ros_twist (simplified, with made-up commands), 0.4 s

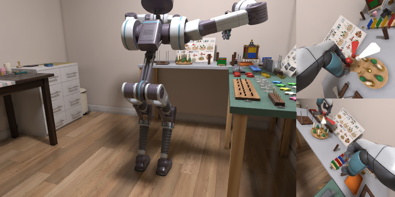R 553 -519 1058, 0 0 -100, 91 42 0, 24, tips 21 36 153, 34 80 154, 9 80 154. L 734 -90 1012, 13 16 -98, -88 48 -4, 7, tips 23 -38 153, 24 -75 155, 9 -56 79. Base. Camera -1492 -496 1032, 91 32 -26, 33 -94 -2

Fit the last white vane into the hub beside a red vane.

right_twist: {linear: {x: 0.000, y: 0.000, z: 0.000}, angular: {x: 0.00, y: 0.00, z: 0.00}}
right_gripper: {position: 0.025}
right_thumb: {thumb_x: 0.000, thumb_y: 0.000, thumb_z: 0.000}
right_index: {index_x: 0.000, index_y: 0.000, index_z: 0.000}
right_middle: {middle_x: 0.000, middle_y: 0.000, middle_z: 0.000}
left_twist: {linear: {x: 0.005, y: 0.007, z: 0.050}, angular: {x: 0.00, y: 0.00, z: 0.00}}
left_gripper: {position: 0.009}
left_thumb: {thumb_x: -0.003, thumb_y: 0.001, thumb_z: 0.000}
left_index: {index_x: -0.003, index_y: -0.008, index_z: 0.000}
left_middle: {middle_x: 0.000, middle_y: 0.003, middle_z: 0.010}
cmd_vel: {linear: {x: 0.000, y: 0.000}, angular: {z: 0.000}}
